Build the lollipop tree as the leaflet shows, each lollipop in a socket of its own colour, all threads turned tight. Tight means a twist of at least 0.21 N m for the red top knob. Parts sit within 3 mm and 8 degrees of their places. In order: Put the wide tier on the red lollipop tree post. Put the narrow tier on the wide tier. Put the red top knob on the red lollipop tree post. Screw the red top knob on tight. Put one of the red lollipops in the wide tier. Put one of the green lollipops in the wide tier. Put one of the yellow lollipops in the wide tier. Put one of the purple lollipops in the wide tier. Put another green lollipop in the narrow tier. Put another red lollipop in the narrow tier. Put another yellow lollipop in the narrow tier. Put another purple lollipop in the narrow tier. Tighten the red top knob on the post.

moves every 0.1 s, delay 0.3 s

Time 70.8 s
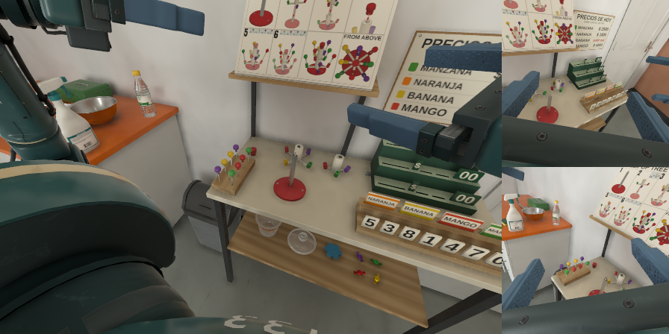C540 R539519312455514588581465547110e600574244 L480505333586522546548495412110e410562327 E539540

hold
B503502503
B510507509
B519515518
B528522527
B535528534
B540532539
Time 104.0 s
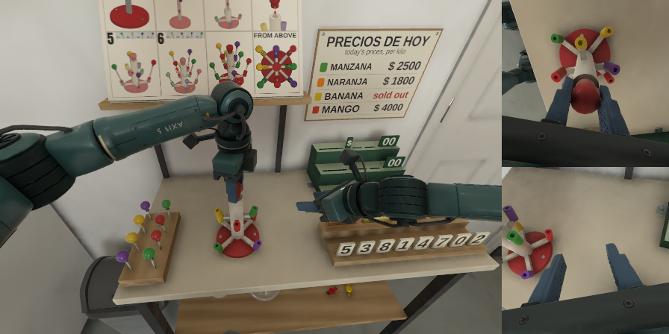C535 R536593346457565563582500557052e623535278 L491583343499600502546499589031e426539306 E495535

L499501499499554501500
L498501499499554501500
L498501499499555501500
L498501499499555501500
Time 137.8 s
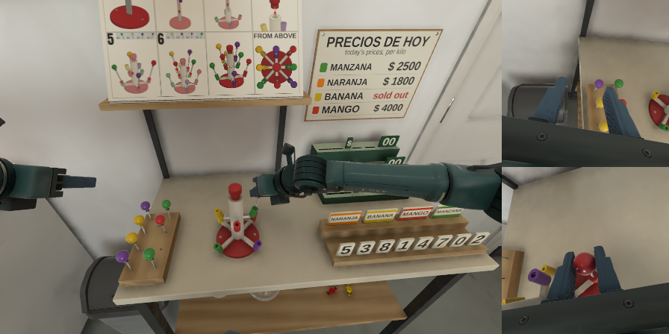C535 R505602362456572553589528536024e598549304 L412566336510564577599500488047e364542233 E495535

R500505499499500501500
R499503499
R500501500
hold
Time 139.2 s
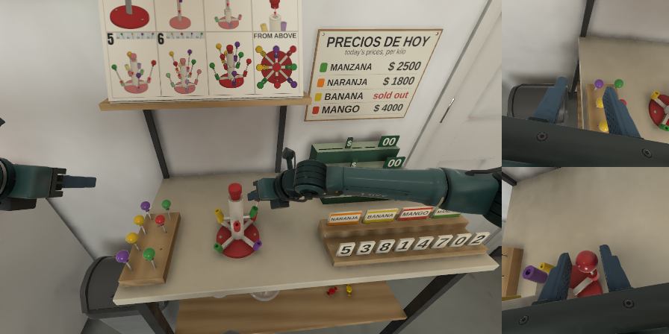C535 R506602360454572552588531535037e599550303 L412566336510564577599500488047e365542232 E495535

R494471456504490497500
R487476454505486496500
R480480455505485496500e497488503
R472483457506485497500e487489510
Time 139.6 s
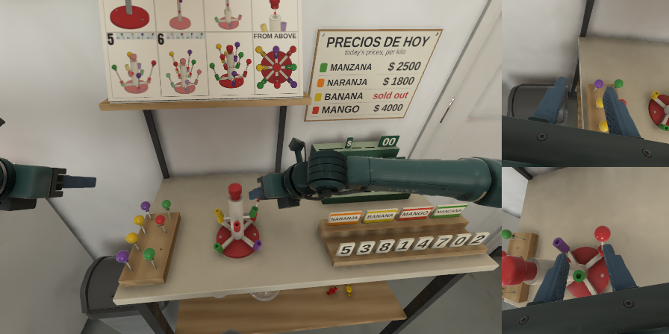C535 R506591348453572551587529540044e604544301 L412566336510564577599500488047e364542233 E495535

R464488460506484497500e475492517
R458493466506484497500e466492521
R453498474507484498500
R450502481507484498500
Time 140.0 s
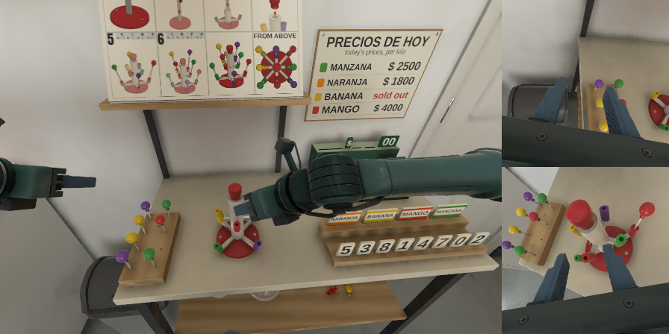C535 R496582329446571546577520560044e602540302 L412566336510564577599500488047e364542233 E495535

R447504486507484499500e454503519
R447510490506485500500e454505515
R448515495507485500500e456508511
R452521498506486500500e460513508
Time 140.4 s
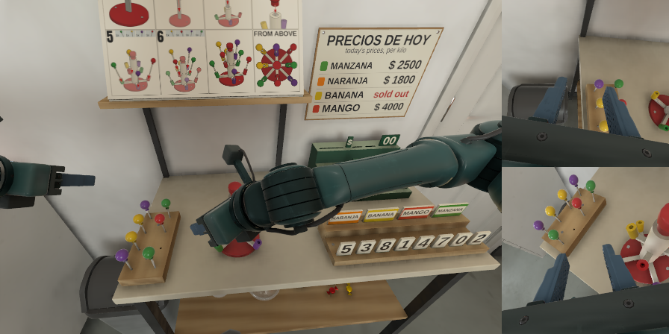C535 R475581319438568539561510579044e585537311 L412565336510564577599500488047e364542233 E495535

R458526501505489501500e466517504
R468527502503493501500
R479525503
R489518503
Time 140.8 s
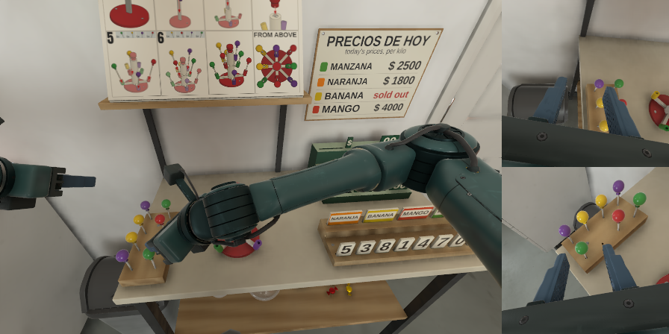C535 R454588317431566531543502590044e566541316 L412566336510564577599500488047e365541233 E495535

R496508502
hold
hold
R496512502500500500497
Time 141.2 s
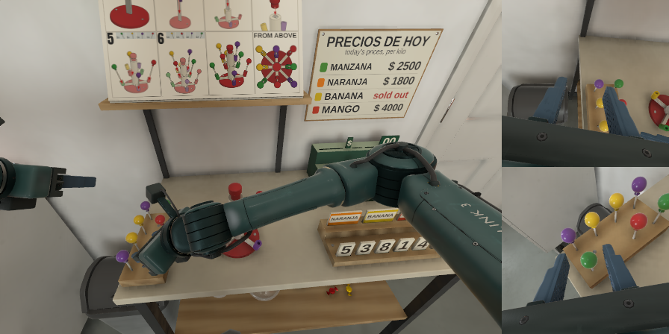C535 R446598318430565529539500592044e557549316 L412566336510564577599500488047e364542233 E495535

R492522504
R491524504500500501500
R493520503e494512498
R496511501e496505499
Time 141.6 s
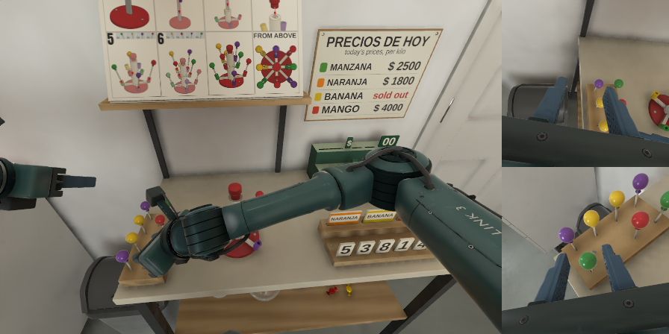C535 R444601318430565529539500592041e556550316 L412566336510564577599500488047e364542233 E495535

R499503501
hold
R500500500501500500479
R500500500
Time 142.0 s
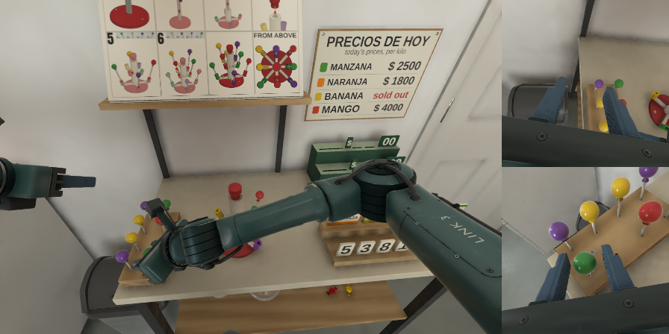C535 R442608319429564529538501592041e553556315 L412566336510564577599500488047e364542233 E495535

R500500500500500500500
hold
hold
hold
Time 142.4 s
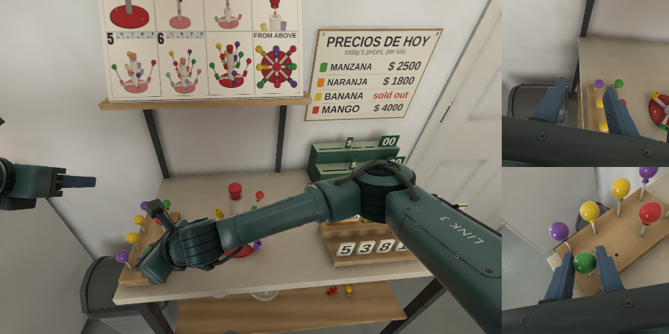C535 R442608319429564530538500592024e553556315 L412566336510564577599500488047e364542233 E495535

R500498500
R500489500
R502479501
R514478504504503498500
R528483508508506495500e515484502
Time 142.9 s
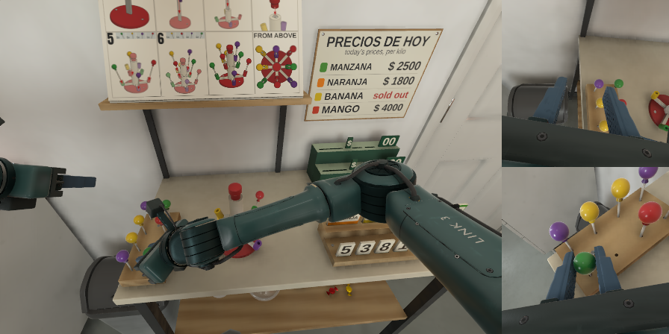C535 R442607319429564530539500592024e553556315 L412566336510564577599500488047e364542233 E495535

R540489509510508493500e521485501
R547492510511509493500e527486500
R548494510510509493500e525488498
R544494509509508493500e524488498
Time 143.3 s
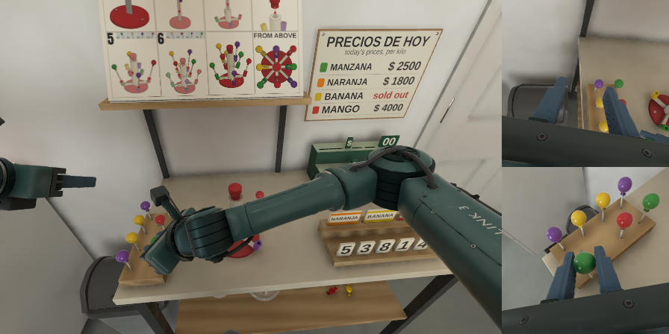C535 R453598322436565541545489589024e560548316 L412566336510564577599500488047e364542233 E495535

R533497508508506494500
R521502506505505495500
R510501504
R504501501501501499500
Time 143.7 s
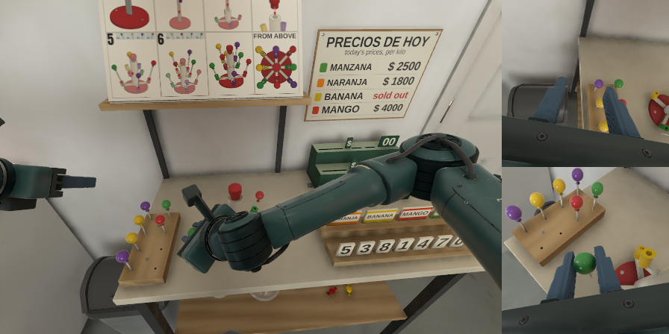C535 R471595325447563556553473581024e570543316 L412565336510564576599500488047e364542233 E495535

hold
hold
R499501500
R499503500501500499500
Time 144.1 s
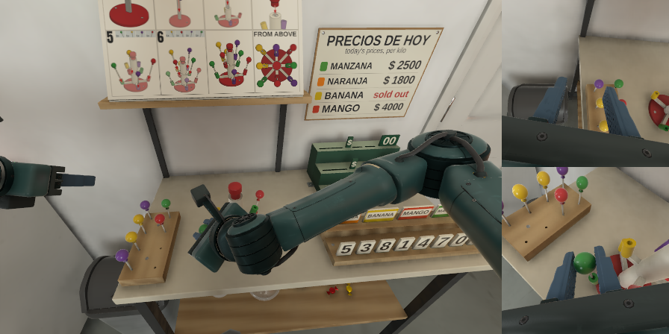C535 R474595326450563559554469578024e571543315 L412565336510564577599500488047e364542233 E495535

R499504501502500498500
R500505501
R500505501501500499500
R501506501
R501506501500500499500
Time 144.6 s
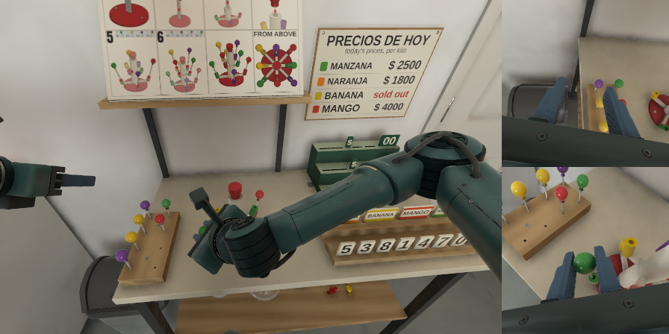C535 R473597327451563560553467578024e570544316 L412565336510564577599500488047e364542233 E495535

R501506501501500499500
R501506501
R501506501
R501505501500500499500
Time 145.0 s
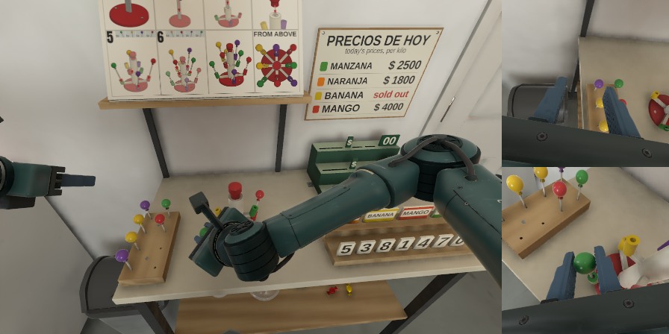C535 R474599327452563561553466578024e569545316 L412565336510564577599500488047e364542233 E495535

R501505501501500499500
R500505501501500499500
R501506501501500499500
R501505500
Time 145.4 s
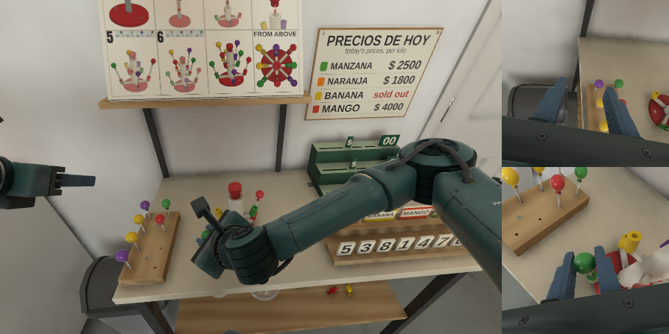C535 R474601327453563561553464577024e569546315 L412565336510564577599500488047e364542233 E495535

R500503500
hold
hold
R500500500500500500500
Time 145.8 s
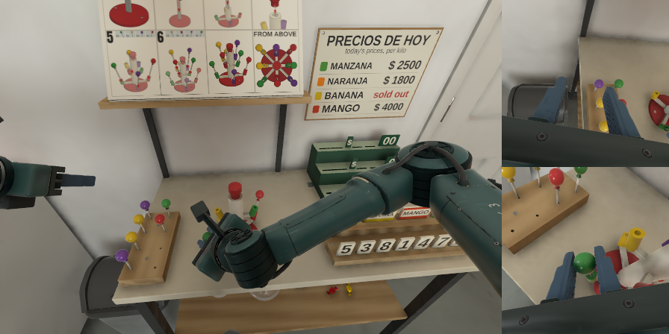C535 R474603328453563562552462577024e569548316 L412565336510564577599500488047e364542233 E495535

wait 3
R500500500500500500513 L508511496500504500497
L516523491499509500500
L521536488499513500500
R501498499 L523543486500515500500
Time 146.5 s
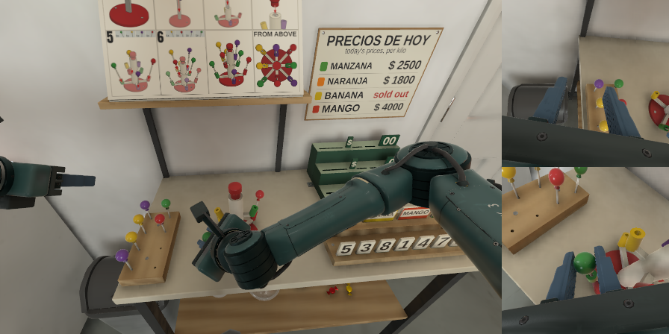C535 R474603328453563563552462577024e569548315 L412566336510564577599500487047e364542233 E495535

R504490495499502501500 L524545485500516499500
R510480491498504502500 L524542486500516499500
R521470490496506503500 L519534490500513500500
R531465493495508504500e529480495 L513524495500509500500
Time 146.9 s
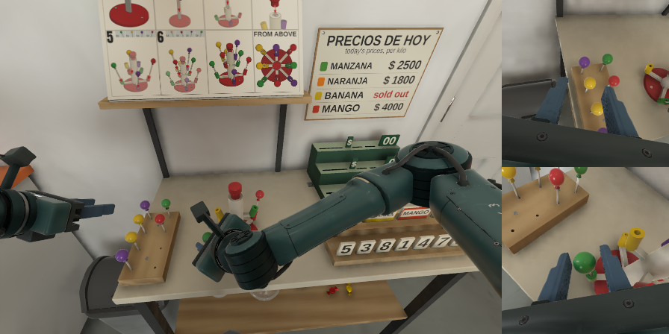C535 R475603327454563563552462576037e569548315 L422582331525564572595500468044e364542230 E495535

R540468500495509505500e540480488 L507512499
R545474508496510505500e550484483
R548482516496510505500e554491476 L500500500
R548489521496509506500e555496469
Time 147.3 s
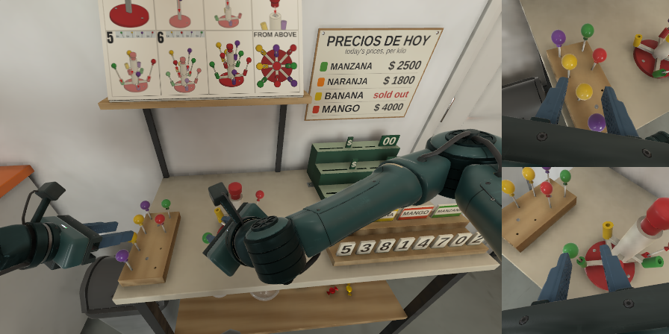C535 R485590324456564563562470573037e577542314 L429595327537564567588500452044e364544231 E495535

R548496524496509506500e552501465
R547502525496510506500e547505464
R547508526496510506500e539507464
R548513524496510506500e534508463
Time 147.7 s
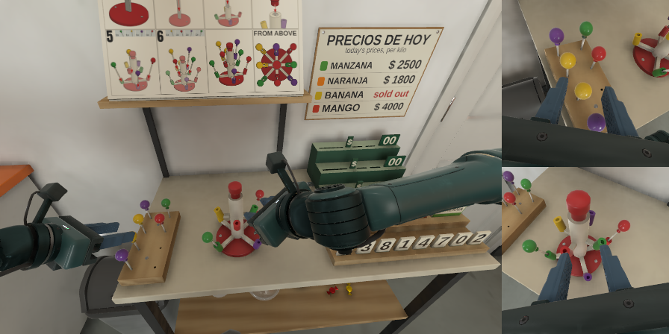C535 R506582331460564565574480565037e599537304 L429595327537564567588500452044e364544231 E495535

R549514521497509506500
R549515517497509506500
R549513513497508506500
R546511510498507505500
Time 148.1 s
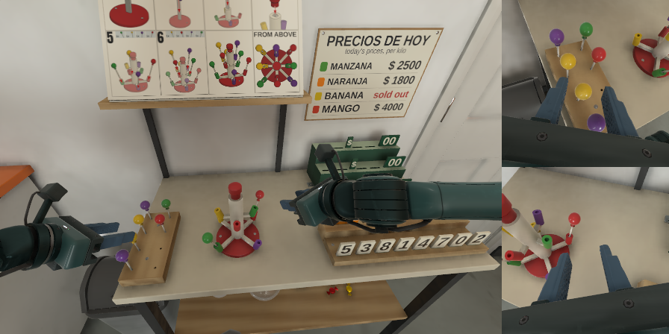C535 R529587342464565567585493553037e620541283 L429595327537564567588500452044e364544231 E495535

R537507507
R526503506
R513501503
R504501501
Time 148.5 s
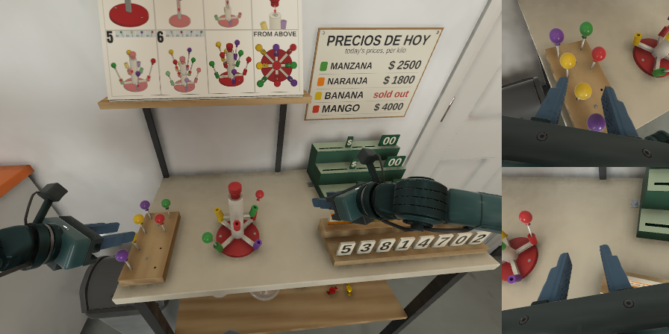C535 R548592346466564569590500545037e628543268 L429595327537564567588500452044e364544231 E495535

hold
R500500500
L501502501500501500497
L503511505
L506520509
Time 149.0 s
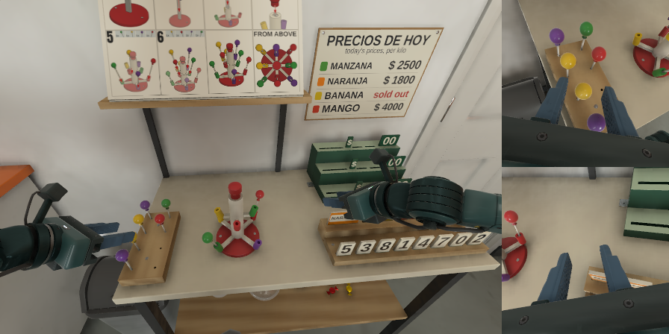C535 R552592347466564569589500545037e629543265 L429595327537564567588500452044e364544231 E495535

L506522510
L505518508
L503510504500500501500
hold
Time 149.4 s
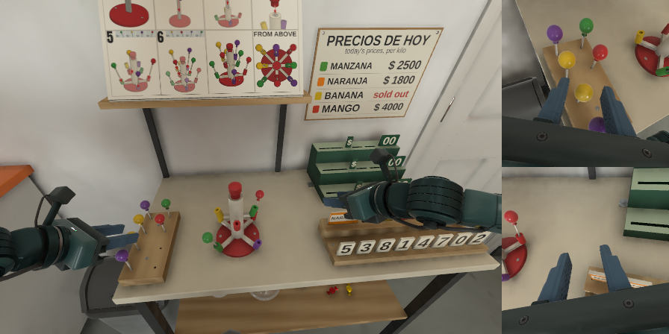C535 R552592347466564569590500545037e629543265 L430600329537564567587500451041e365547235 E495535

hold
L500500500500500500479
hold
hold
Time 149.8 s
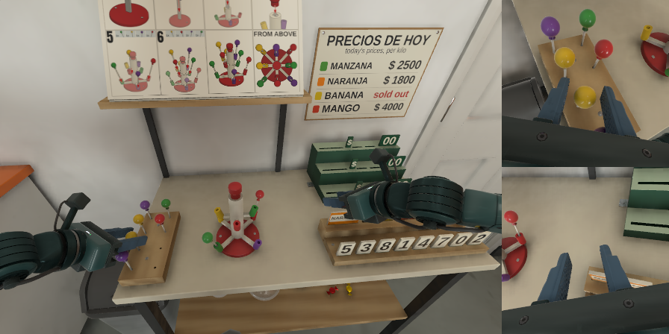C535 R552592347466564569590500545037e629543265 L432605331537565567587500451041e365550238 E495535

hold
hold
hold
L500498500
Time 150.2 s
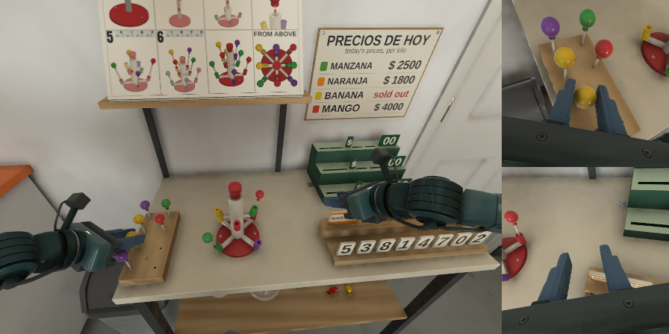C535 R552592347466564569590500545037e629543265 L432605331537565567587500451025e365550238 E495535

L500489500
L502479501
L512476505499500499500
L524478511498500497500
L535487517495499495500e508510538
